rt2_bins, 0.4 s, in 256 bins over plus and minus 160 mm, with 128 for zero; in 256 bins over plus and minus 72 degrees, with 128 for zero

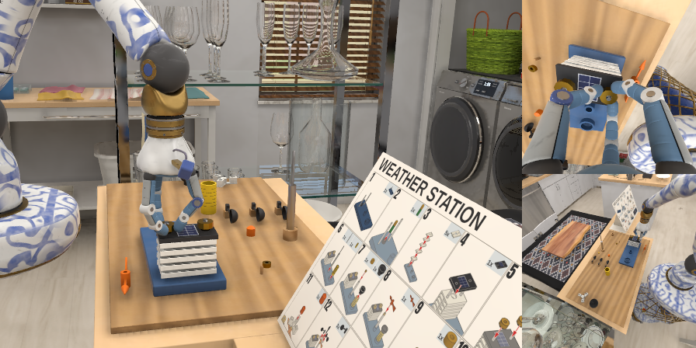R 377 -229 1000, 0 1 -100, -96 29 1, 20, tips 0 -19 146, 18 2 145, -11 14 145. Base. Camera 281 -1132 1336, 26 93 -27, 96 -26 3

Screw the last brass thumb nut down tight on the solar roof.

0 128 128 128 128 128 122 246 129 129 127 129 129 129 128 127 128 128 128 128
